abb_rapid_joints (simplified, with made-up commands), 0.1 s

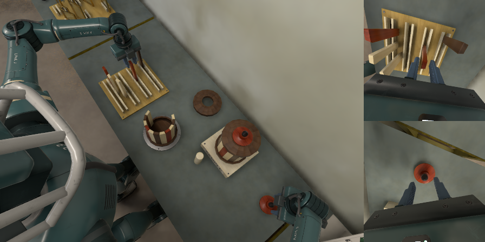R joints 95 46 -124 65 -72 65 -109, 548 -392 74, 0 0 -100, -84 -54 0, 47. L joints 72 77 -78 100 -95 86 113, 421 428 136, 0 0 -100, 100 0 0, 26. Torso joints 340. Base. Camera 256 -169 871, 24 30 -93, 81 -58 2
T_ROB_R: MoveAbsJ [95.5,45.9,-123.7,64.8,-72.3,65.3,-109.2], v10, fine, tool0;
T_ROB_R: g_MoveTo 47.1;
T_ROB_L: MoveAbsJ [72.1,76.6,-77.6,99.8,-94.8,85.7,112.9], v10, fine, tool0;
T_ROB_L: g_MoveTo 26.4;
Set_torso [339.6];
Set_base [0.0,0.0,0.0];

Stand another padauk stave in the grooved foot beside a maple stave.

T_ROB_L: MoveAbsJ [72.1,76.6,-77.6,99.8,-94.9,85.7,112.6], v10, fine, tool0;
T_ROB_L: g_MoveTo 2.1;
